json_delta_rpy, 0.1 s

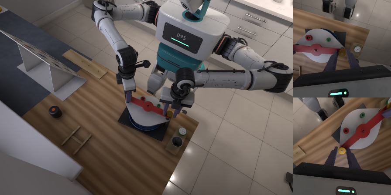R 493 -74 964, 0 0 -100, 67 74 0, 38. L 456 143 964, 0 0 -100, -39 92 0, 38. Base. Camera 841 196 1647, -49 -23 -84, -54 83 8

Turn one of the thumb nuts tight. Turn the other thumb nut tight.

{"right": {"position": {"x": 0.1, "y": 0.0, "z": -0.7}, "rotation": {"roll": -0.1, "pitch": 0.1, "yaw": 12.1}}, "left": {"position": {"x": 0.3, "y": -0.5, "z": 0.3}, "rotation": {"roll": 0.3, "pitch": 0.0, "yaw": 12.2}}}
